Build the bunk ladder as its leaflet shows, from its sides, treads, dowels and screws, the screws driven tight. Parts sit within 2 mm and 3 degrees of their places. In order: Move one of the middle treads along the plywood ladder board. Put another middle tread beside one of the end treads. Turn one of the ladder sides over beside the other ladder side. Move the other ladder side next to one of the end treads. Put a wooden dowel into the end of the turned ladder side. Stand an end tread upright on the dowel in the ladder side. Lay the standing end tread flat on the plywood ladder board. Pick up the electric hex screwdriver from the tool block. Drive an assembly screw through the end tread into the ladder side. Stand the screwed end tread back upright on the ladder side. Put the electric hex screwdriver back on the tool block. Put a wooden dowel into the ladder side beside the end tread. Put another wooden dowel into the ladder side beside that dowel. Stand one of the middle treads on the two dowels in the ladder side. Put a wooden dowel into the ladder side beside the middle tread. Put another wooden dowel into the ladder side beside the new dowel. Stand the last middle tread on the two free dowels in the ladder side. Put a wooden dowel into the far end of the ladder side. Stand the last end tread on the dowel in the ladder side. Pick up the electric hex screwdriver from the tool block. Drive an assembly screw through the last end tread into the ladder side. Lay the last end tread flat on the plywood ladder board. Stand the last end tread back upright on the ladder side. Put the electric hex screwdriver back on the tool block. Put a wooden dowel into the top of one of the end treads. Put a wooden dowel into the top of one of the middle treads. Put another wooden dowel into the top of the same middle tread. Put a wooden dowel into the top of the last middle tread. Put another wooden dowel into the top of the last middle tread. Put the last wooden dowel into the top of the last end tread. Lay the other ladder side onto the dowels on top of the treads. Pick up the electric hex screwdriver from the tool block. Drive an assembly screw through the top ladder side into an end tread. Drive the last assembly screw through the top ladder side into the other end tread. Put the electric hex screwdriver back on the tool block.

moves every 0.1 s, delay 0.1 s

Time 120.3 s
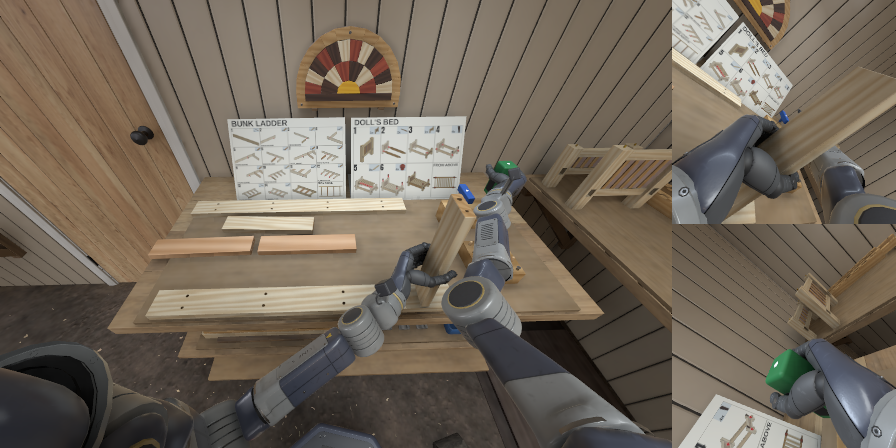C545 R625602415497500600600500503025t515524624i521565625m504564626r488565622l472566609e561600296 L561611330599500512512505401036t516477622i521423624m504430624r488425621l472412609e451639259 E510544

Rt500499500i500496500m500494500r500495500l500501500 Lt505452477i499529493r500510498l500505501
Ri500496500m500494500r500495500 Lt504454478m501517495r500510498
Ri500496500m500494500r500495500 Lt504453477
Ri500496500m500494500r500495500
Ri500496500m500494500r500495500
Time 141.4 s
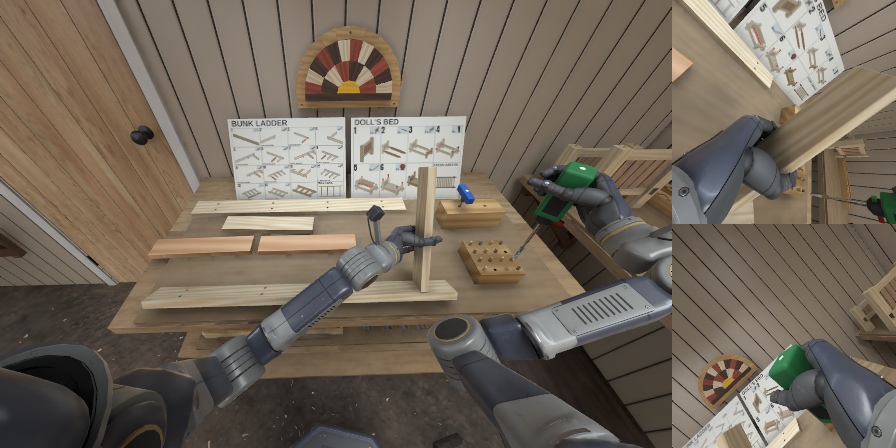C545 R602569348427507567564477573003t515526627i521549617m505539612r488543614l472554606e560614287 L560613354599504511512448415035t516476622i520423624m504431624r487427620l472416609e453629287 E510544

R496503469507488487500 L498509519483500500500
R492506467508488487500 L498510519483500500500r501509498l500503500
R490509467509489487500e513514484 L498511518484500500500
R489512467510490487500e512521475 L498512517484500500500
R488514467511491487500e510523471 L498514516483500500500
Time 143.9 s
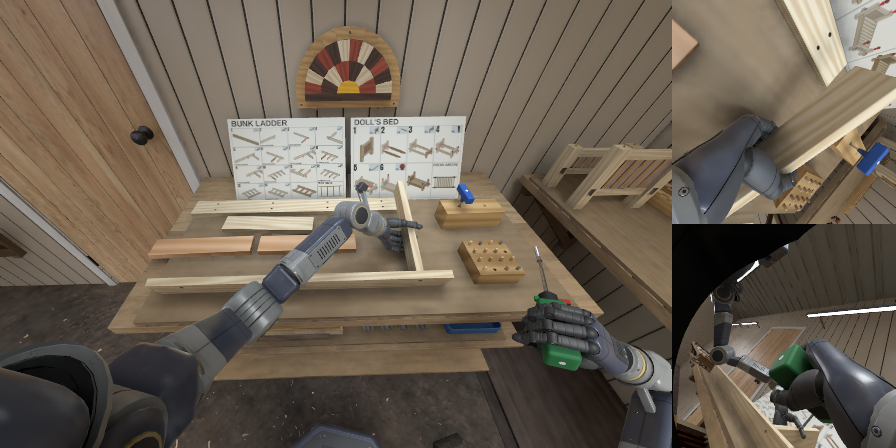C545 R584616293414533539462408494003t515526627i521549617m505539612r488543614l472554606e592629221 L559631375599509507510406468034t515476622i520423624m504431624r487427620l472416608e460615304 E510544

R492525497516491493500e545466493
R489526498515490494500e545462503
R485528498514489495500e543460515
R479532496513488496500e534466524
R473534493510488497500e521477529
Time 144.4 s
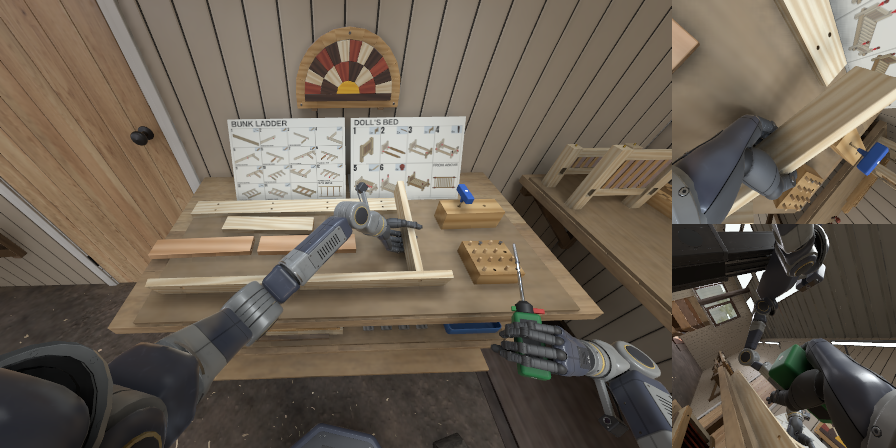C544 R578631292410531531458417462003t515526627i521549617m505539612r488543614l472554606e614610224 L559631375599509507510406468034t515476622i520423624m504431624r487427620l472416608e460616304 E510544

R467534488505489498500e505496522
R463533483501490499500e489515509
R460530478497492500500e482523497
R460526475494495500500e482520490
R462524474493496499500e485515488
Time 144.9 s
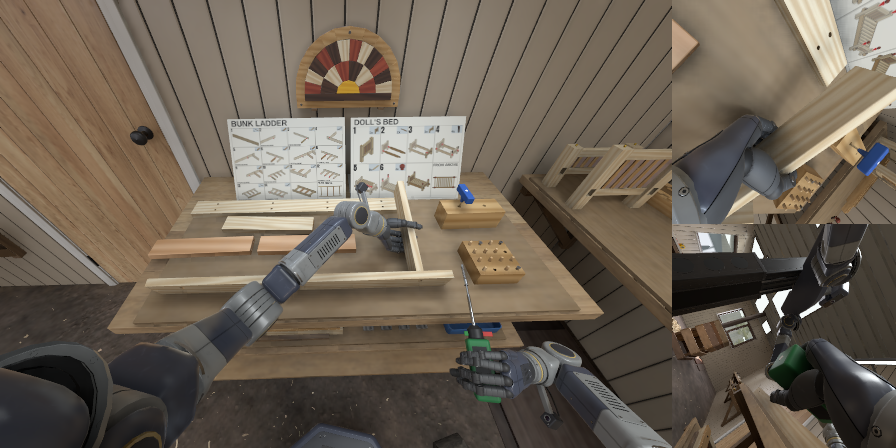C545 R560649283406530516466418453003t515526627i521549617m505539612r488543614l472554606e609616226 L559631375599509507510406468034t515476622i520423624m504431624r487427620l472416608e460615304 E510544

R465521477492497499500e487512490
R474513487494498499500e492508497
R484505498496499499500e496505503
R492501504e498503506
R497498506e500501507
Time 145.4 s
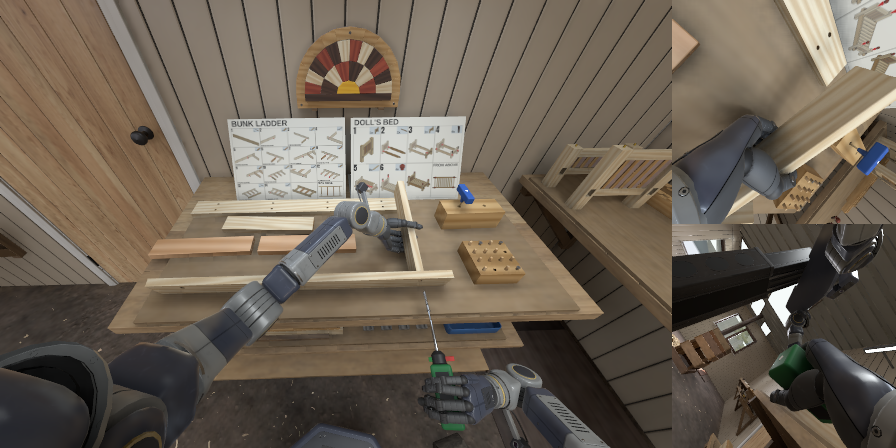C545 R546657276405532508468414461003t515526627i521549617m505539612r488543614l472554606e605620225 L559631375599509507510406468034t515476622i520423624m504431624r487427620l472416608e460615304 E510544

Re501499505
hold
hold
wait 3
R499499500 L498498498
hold
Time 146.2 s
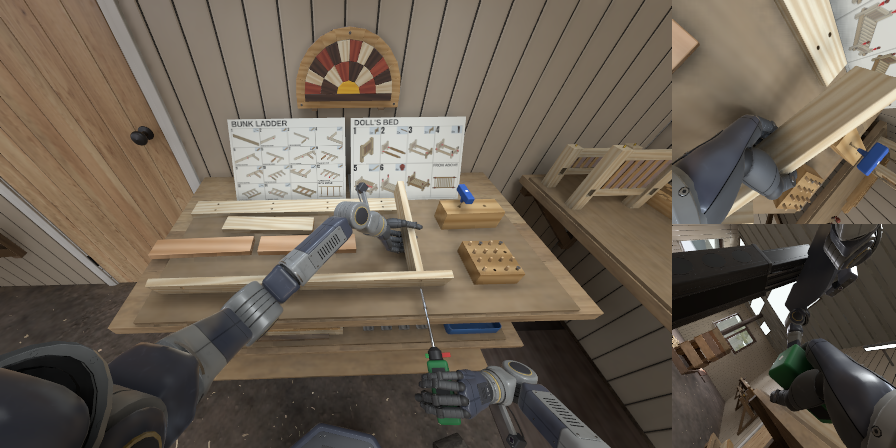C545 R546657277406532509467414462003t515526627i521549617m505539612r488543614l472554606e605620225 L559631375599509507510406468034t515476622i520423624m504431624r487427620l472416608e460616304 E510544

R499499499501500500500
hold
hold
R499495502
R498491505
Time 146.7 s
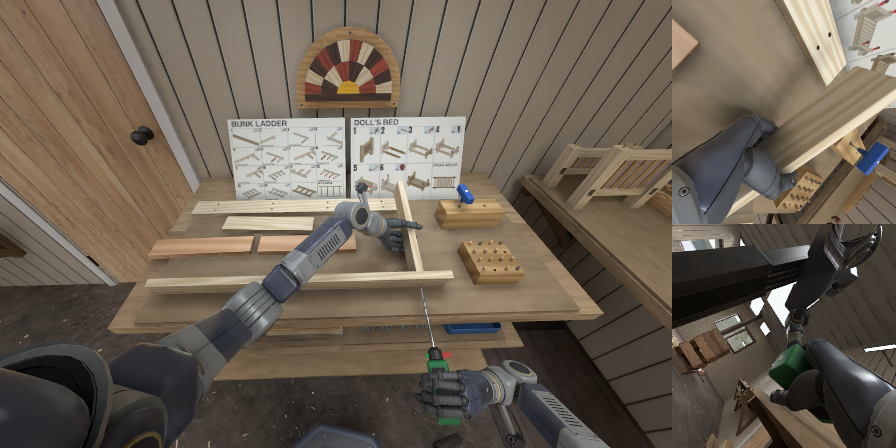C545 R546657277405531509468414461003t515526627i521549617m505539612r488543614l472554606e605620226 L559631375599509507510406468034t515476622i520423624m504431624r487427620l472416608e460616304 E510544

R498492507
R498495506
R499497505
R499497505
R499498505
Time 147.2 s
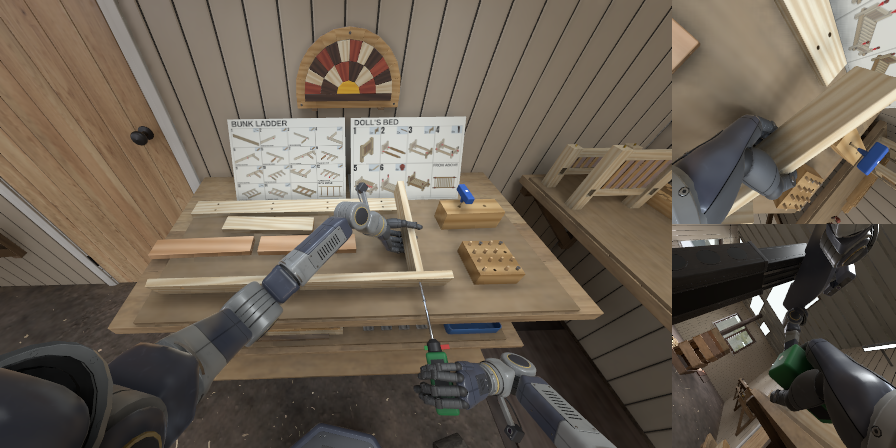C545 R546655281405531508468414461003t515526627i521549617m505539612r488543614l472554606e605620228 L559631375599509507510406468034t515476622i520423624m504431624r487427620l472416608e460616304 E510544

R499499505
R499500504
R499500504501500499500
R499501505e502499509
R499501505e502499509
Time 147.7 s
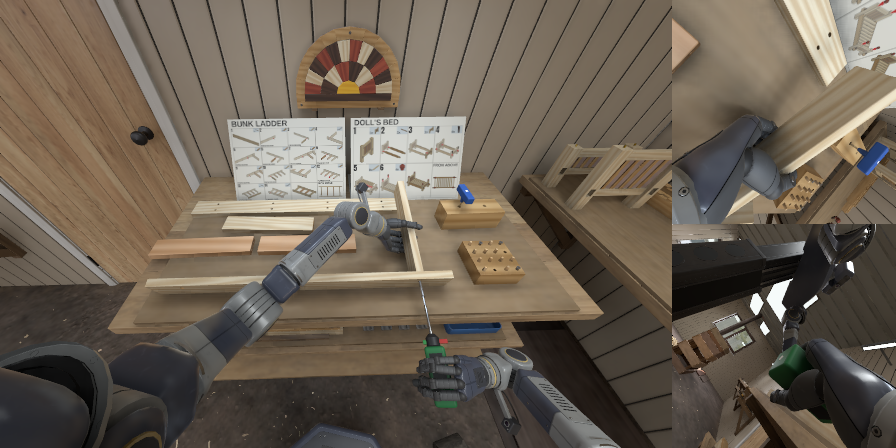C545 R545655284405531509468414461003t515526627i521549617m505539612r488543614l472554606e605620231 L559631375599509507510406468034t515476622i520423624m504431624r487427620l472416608e460616304 E510544

Re501500505
hold
hold
hold
hold
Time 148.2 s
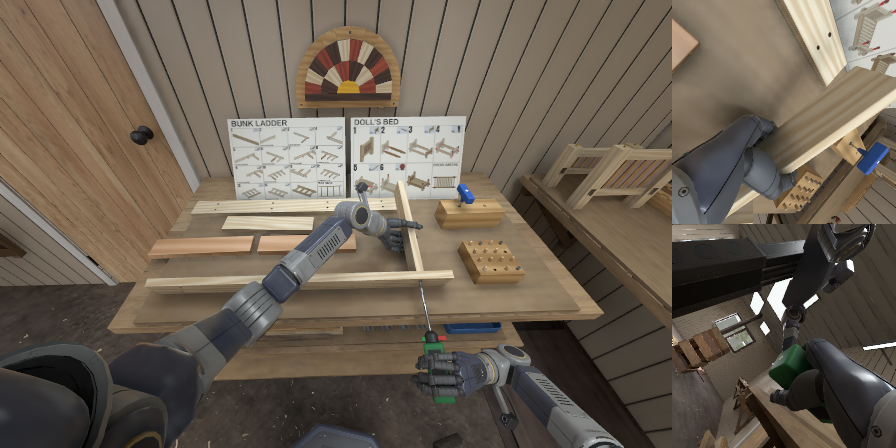C545 R545655285405531509468414461003t515526627i521549617m505539612r488543614l472554606e605620232 L559631375599509507510406468034t515476622i520423624m504431624r487427620l472416608e460616304 E510544

hold
hold
R499499500 L498498498
R499499501 L498498497
R499499502501499500500
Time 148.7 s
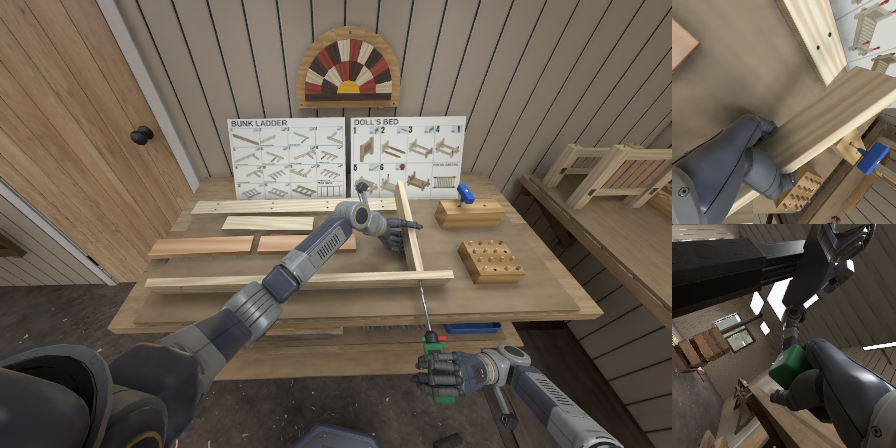C545 R545655286405532509468414461003t515526627i521549617m505539612r488543614l472554606e605620232 L559631374599509507510406468034t515476622i520423624m504431624r487427620l472416608e460616304 E510544

R498498502 L498498497
R498498502500499500500 L499498496
R499498503 L499498495
R499498503500499499500 L499498495
R499498504500499499500 L500498494
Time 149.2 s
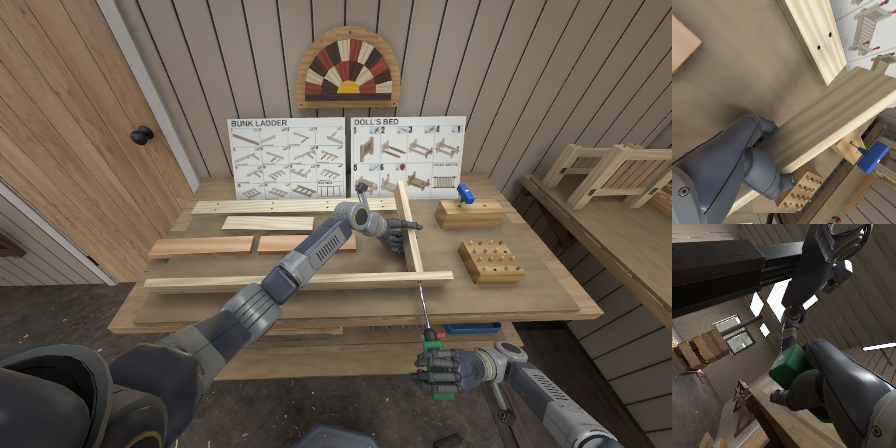C545 R545655287405531507469414460003t515526627i521549617m505539612r488543614l472554606e605620234 L558630374599509507511406467034t515476622i521423624m504431624r488427620l472416608e459616303 E510544

hold
R499498503 L501499493498501499500
L501500493498501498500
R499497503
R499497503499498500500 L500500494499501498500
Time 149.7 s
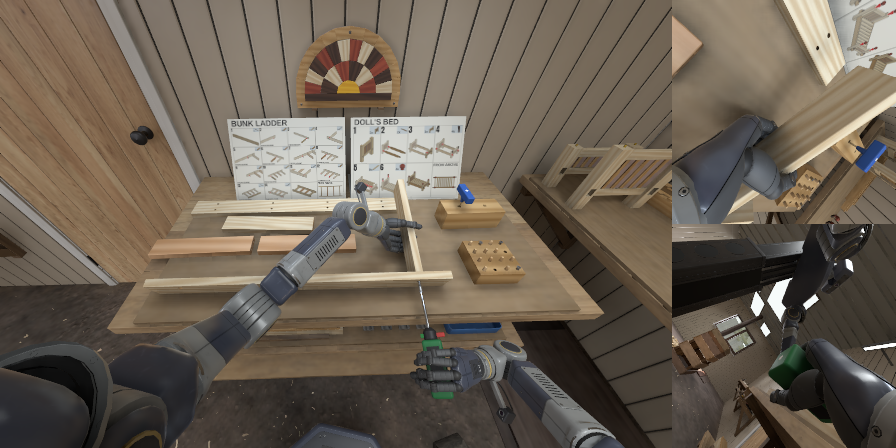C545 R545655287405531508468414460003t515526627i521549617m505539612r488543614l473554606e605621235 L558630374600507507509406467034t516476622i521423624m504431624r488427620l473415608e459617303 E510544

hold
L500500494498501498500
R499497502 L500500494498501498500
L500500494498501498500
R499497503
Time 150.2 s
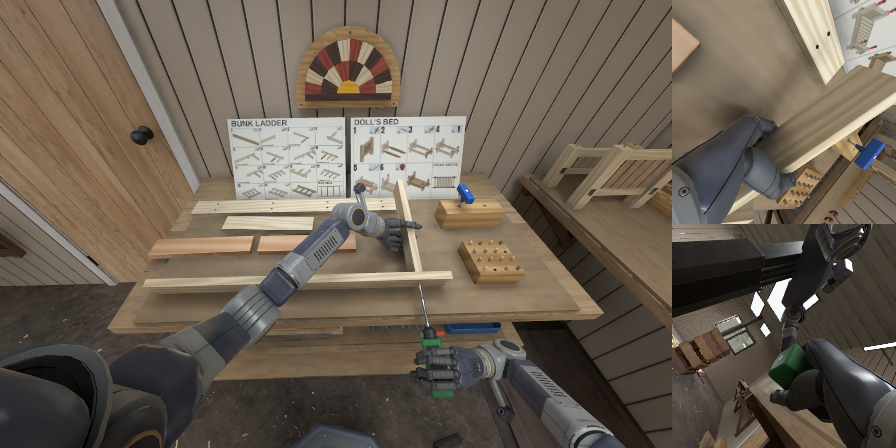C545 R545655288405531507469414460003t515526627i521549617m505539612r488543614l473554606e605620235 L558630374600505505507406467034t516476622i521423624m504431624r488427620l473415608e459617303 E510544

L500499494499501498500
L500499494499501497500
hold
hold
L500500494498500499500
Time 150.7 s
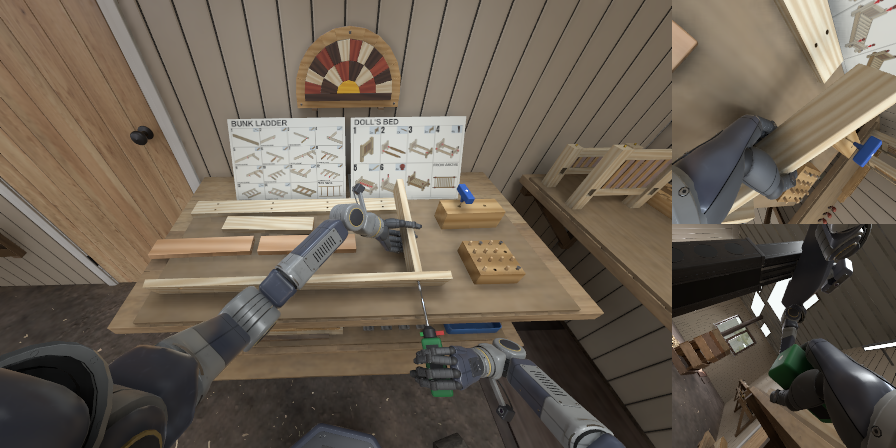C545 R545655288405531507469414460003t515526627i521549617m505539612r488543614l473554606e605620236 L558629374600503505505406466034t516476622i521423624m504432624r488428620l473415608e459617302 E510544

R499497503
hold
hold
Lr500508499l499504501
R499497503
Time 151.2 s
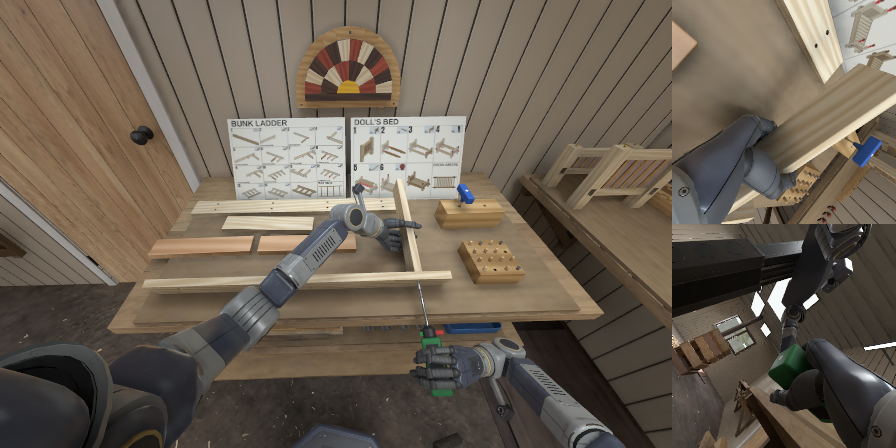C545 R545655288405531507469414460003t515526627i521549617m505539612r488543614l473554606e605620236 L558629374600503505504406466034t516476622i521423624m504432624r488428620l473415608e459617302 E510544

hold
hold
Lm501511496
R500497503
hold
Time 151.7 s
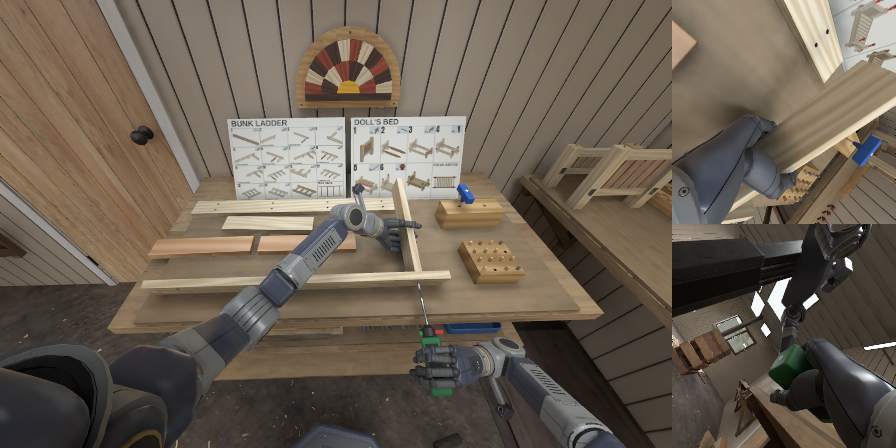C545 R545655288405531507469414460003t515526627i521549617m505539612r488543614l473554606e605620236 L558629374600502504504406467031t516476622i521424624m505435623r488429620l472415608e459617302 E510544

hold
R499497503 L501501494
hold
hold
hold
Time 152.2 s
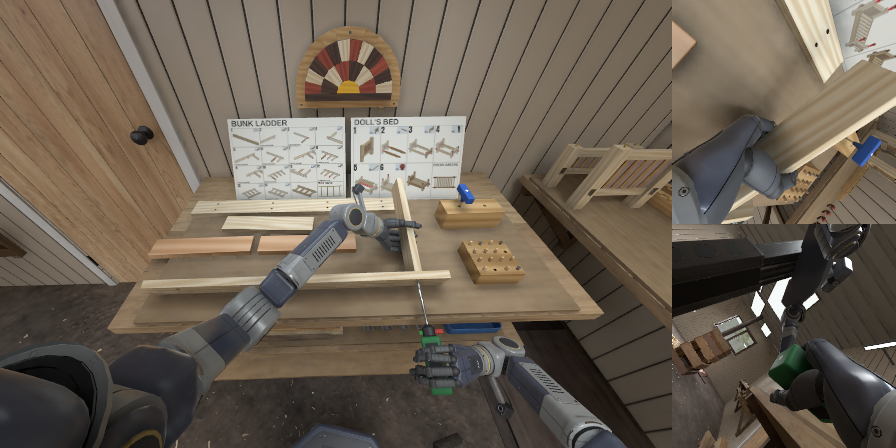C545 R545655289405531507469414460003t515526627i521549617m505539612r488543614l473554606e605620237 L558629374600502504503406467031t517476622i521424624m505435623r488429620l472415608e459617302 E510544

R499497503
hold
R500497503
R500497503 Lm500509497l500505501
hold
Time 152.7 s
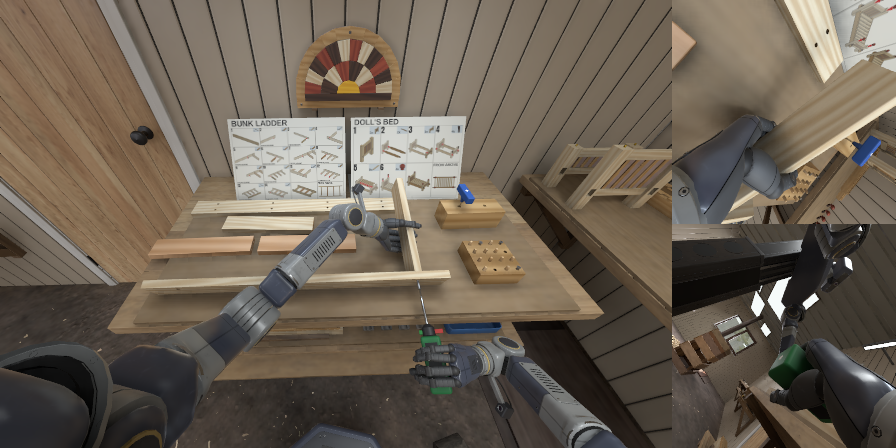C545 R545655289405531507469414460003t515526627i521549617m505539612r488543614l473554606e605620237 L558629374600502504503406467031t517476622i521424624m506435623r488429620l472415608e459617302 E510544

R499497503
R499497503
R500497503
R500497503
hold
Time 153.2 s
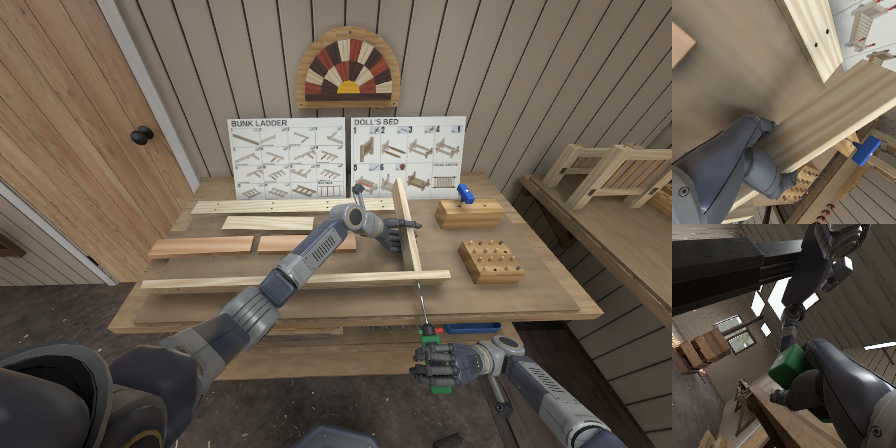C545 R545655289405532507468414460003t515526627i521549617m505539612r488543614l473554606e605620237 L558629374600502504503406467031t517476622i521424624m506435623r488429620l473415608e459617302 E510544

R499497504
hold
hold
hold
R500496503
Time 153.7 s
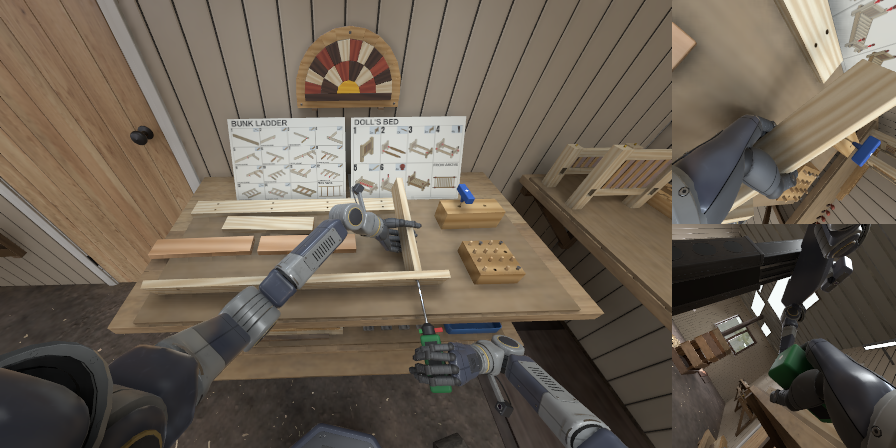C545 R545655290405532507468414460003t515526627i521549617m505539612r488543614l473554606e605620237 L558629374600502504503406467031t517476622i521424624m506435623r488429620l473415608e459617302 E510544

hold
R500497504
R499497504
Re496503506
hold
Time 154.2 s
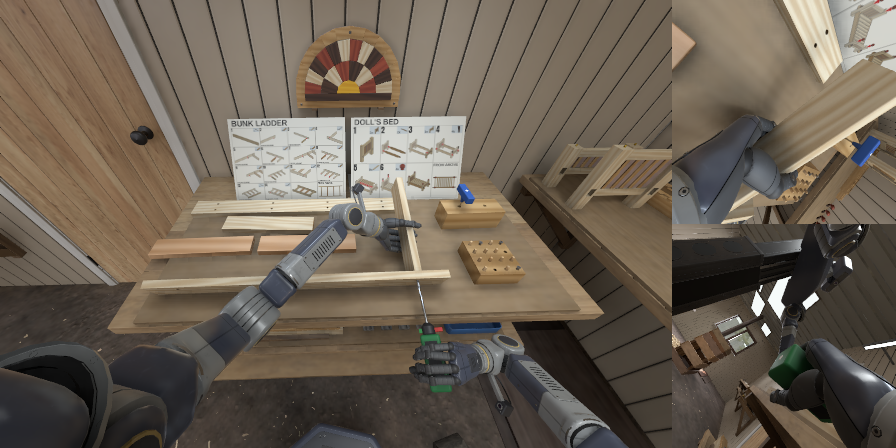C545 R545655290405532507468414460003t515526627i521549617m505539612r488543614l473554606e604621237 L558629374600502504503406466031t517476622i521424624m506435623r488429620l473415608e459617302 E510544

R500496503
Lt500454479m499508498r500508499l501505501
R500497504
hold
hold
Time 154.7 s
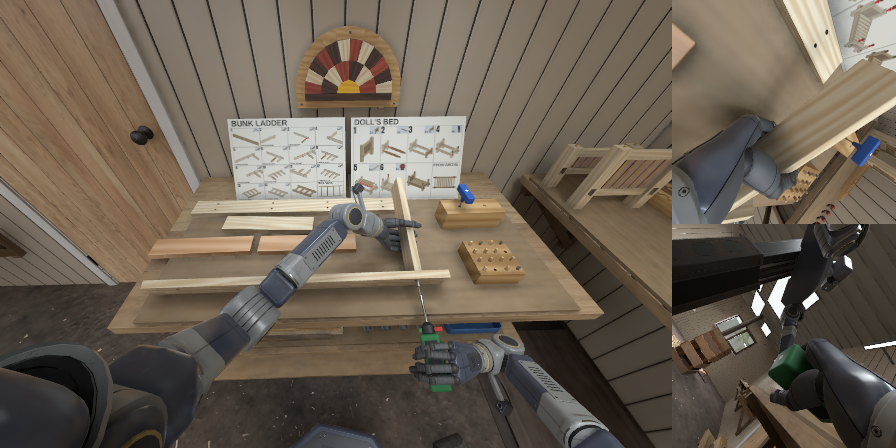C545 R545655290405532507468414460003t515526627i521549617m505539612r488543614l473554606e604621237 L558629374600502504503406466031t517476622i521424624m505435623r487429620l473414608e459617302 E510544

hold
R500496503
hold
hold
R499497504 Lr501508498l500504501
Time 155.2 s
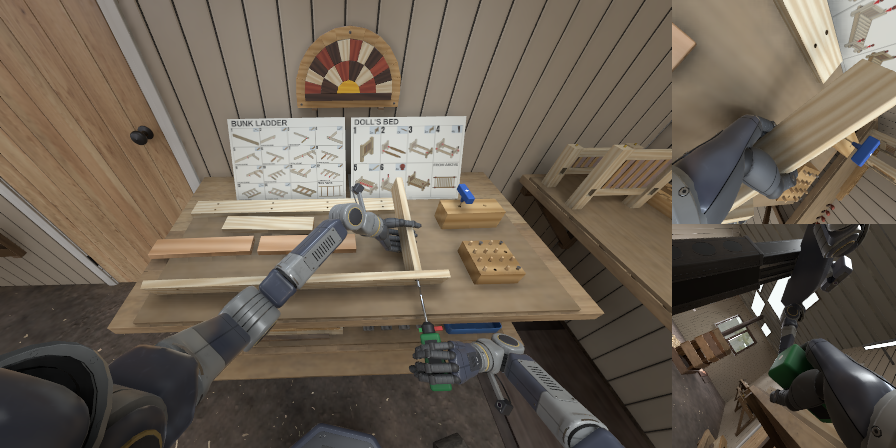C545 R545655290405532507468414460003t515526627i521549617m505539612r488543614l473554606e604621237 L558629374600502504503406466031t517475622i521424624m505435623r487429620l473414608e459617302 E510544

R499497504500499500500
R499498504
R499498504501499501500
hold
R499497504
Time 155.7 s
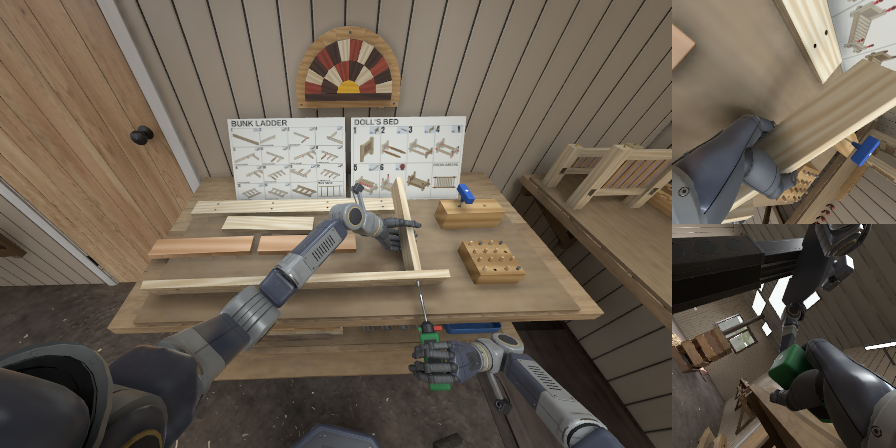C545 R545655291405532508468415459003t515526627i521549617m505539612r488543614l473554606e603622237 L558629374600502504503406466031t517475622i521424624m505435623r488429620l473414608e459617302 E510544

R499498504500499501500
hold
R499497504500499501500
R500497504500499501500
hold
